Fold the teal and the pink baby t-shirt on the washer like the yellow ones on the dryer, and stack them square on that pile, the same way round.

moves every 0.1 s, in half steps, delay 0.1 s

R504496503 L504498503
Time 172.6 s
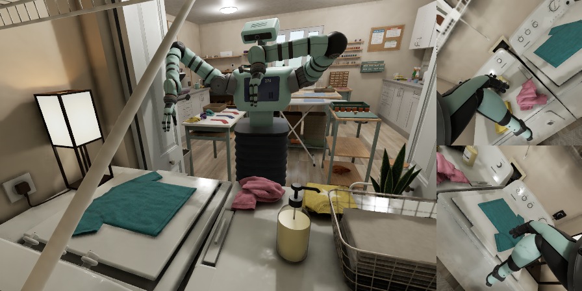C520 R440566496500600500479500402080t513490603i518589604m503590605e445477577 L535537468500600500521500598081t513510603i518411604m503411605e614488475

B505501505
B516503518
B530505534
L502502483 B542508547
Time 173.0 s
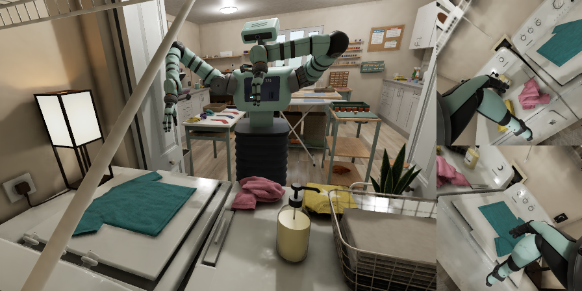C520 R443566490500600499482499402080t513490603i518589604m503590605e445477571 L538537465500600499518501598081t513510603i518411604m503411605e616488473

R502504477 B549510555
B551510556
B546508551
B535507540
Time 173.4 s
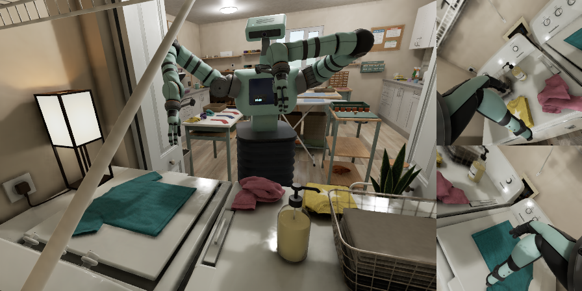C520 R457567445500600501498501400080t513490603i518589604m503590605e445477532 L555538436500600501501499600081t513510603i518411604m503411605e630489462

B521504524
hold
hold
hold
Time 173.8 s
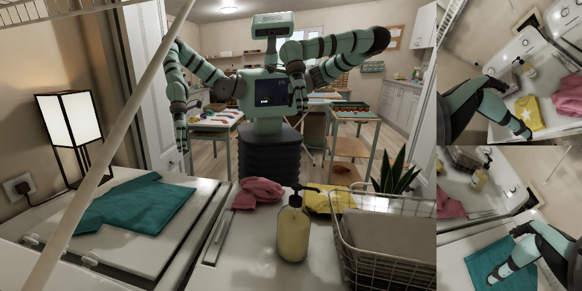C520 R465566433500600500504500400080t513490603i518589604m503590605e449476513 L564537430500600500495500600081t513510603i518411604m503411605e637487458

hold
hold
hold
hold
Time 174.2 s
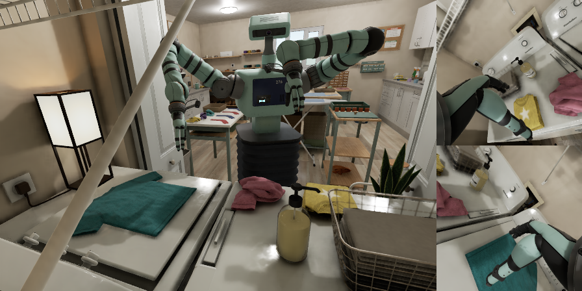C520 R464566434500600500504500400080t513490603i518589604m503590605e448477513 L562537431500600500495500600081t513510603i518411604m503411605e637489458

hold
hold
hold
hold
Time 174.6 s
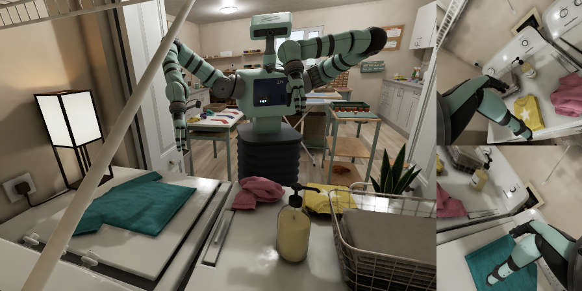C520 R464566434500600500504500400080t513490603i518589604m503590605e448477513 L563537431500600500496500600081t513510603i518411604m503411605e637488458

R504500499
R507504496e482520502
R510508498502500500500e468536506
R510510500e461550508
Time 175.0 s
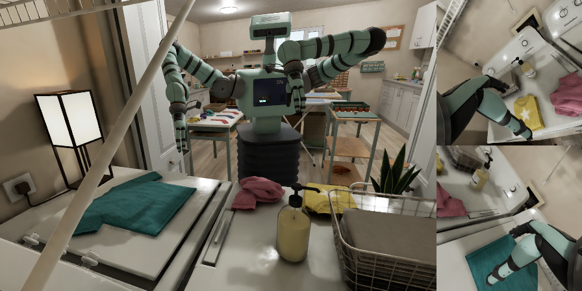C520 R465567433500600500504500400080t513490603i518589604m503590605e446479513 L563537430500600500496500600081t513510603i518411604m503411605e637488458

R512512499501498498500e454568507
R517514496e451586504
R525516492502498500500e451604500
R530514487e455620494
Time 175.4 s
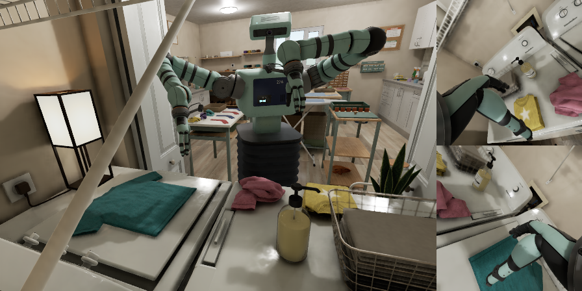C520 R467571432501600502505502400080t513490603i518589604m503590605e437492514 L563537431500600500496500600081t513510603i518411604m503411605e637488458

R533512484500498500500e466632488
R536508481e479644480
R538506480498498500500e497650472
R542502479e514648464
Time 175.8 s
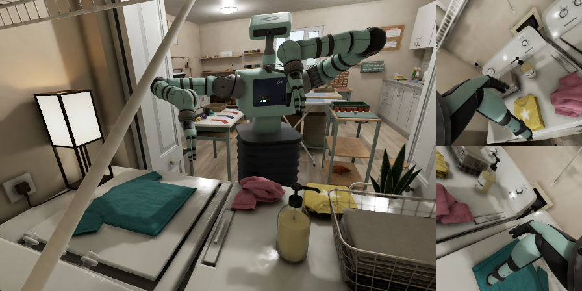C520 R475574427502600502507502400080t513490603i518589604m503590605e430521512 L563537430500600500496500600081t513510603i518411604m503411605e637488458

R543498481e532640455
R543496481496500501500e550634451
R541492482e564622449
R540492486499500502500e572606450
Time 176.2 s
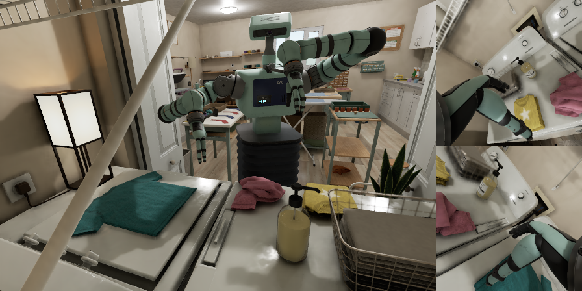C520 R483574423502600500507500400080t513490603i518589604m503590605e436551502 L563537430500600500496500600081t513510603i518411604m503411605e637488458

R536492489e577588452
R533492490499498502500e578572458
R529492493e573558464
R526494496500500502500e563542470
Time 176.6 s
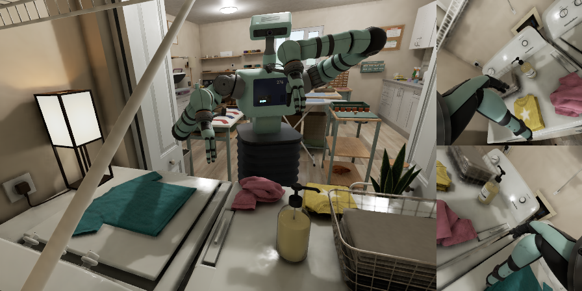C520 R491573419501600500508500400080t513490603i518589604m503590605e452571492 L563537430500600500496500600081t513510603i518411604m503411605e637488458

R520494497e550528476
R515494501e534518486
Re517508492
hold
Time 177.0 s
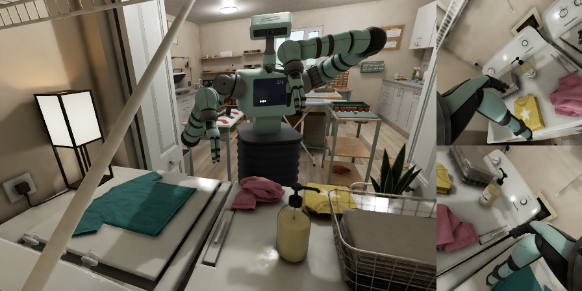C520 R494572419501600500508500400080t513490603i518589604m503590605e463578487 L563537430500600500496500600081t513510603i518411604m503411605e637488458

hold
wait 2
R502496501
R505494503
hold
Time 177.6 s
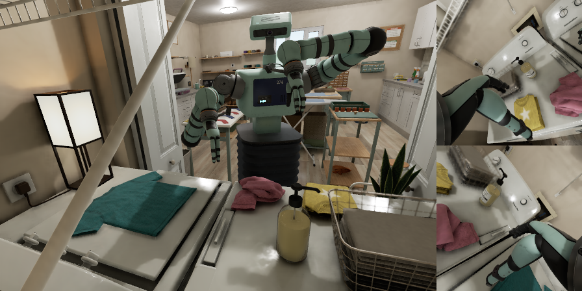C520 R494572419501600500508500400080t513490603i518589604m503590605e464579487 L563537430500600500496500600081t513510603i518411604m503411605e637488458

hold
R503498503t500501501i500499501m500498500 L501506498500502500500t500499501i500501501m500502500
R505500503t500507501i500493501m500493500 L499516494500504500500t500493501i500507501m500507500
R505502503t500511501i500488501m500488500 L498522490500504500500t500489501i500512501m500512500
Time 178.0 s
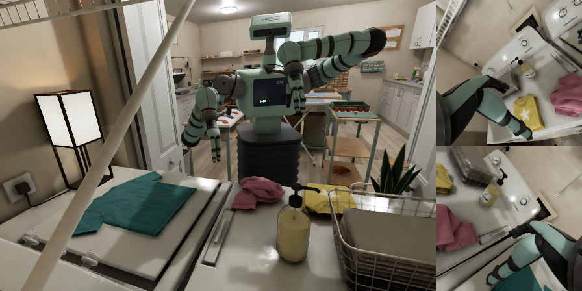C520 R494572419501600500508500400080t513491604i518588605m503588605e464578487 L563539430500600500497500600081t513509604i518412605m503412605e637489458

R505504503t500514501i500490500m500488500 L497526488500506500500t500486501i500510500m500512500
R507506502t500512500i500494499m500488500 L495530487498506500500t500488500i500506499m500512500
R507506502t500511500i500493499m500489500 L494534485498506500500t500489500i500507499m500512500
R507506502t500505500i500496500m500495500 L494538483500508500500t500489500i500510500m500512500
